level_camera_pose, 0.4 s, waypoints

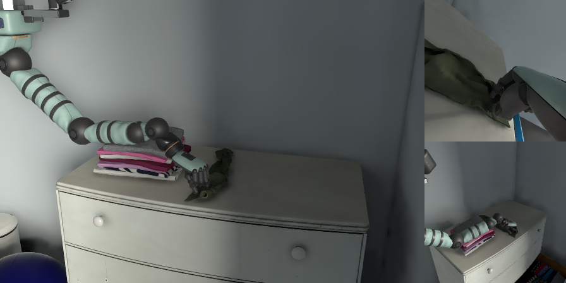R -38 581 1223, 13 99 -11, 90 -16 -40, 2, tips 15 34 124, 22 60 125, 5 43 74, -11 40 66, -27 38 59. Base. Camera 1447, 0 32 95, 100 -1 0
R490645556513599489590484460002t500500500i500500500m500500500r500500500l500500500 B500500500

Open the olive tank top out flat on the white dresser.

R492646556514598489590483460014t500489501i501506500r500500499l500500499
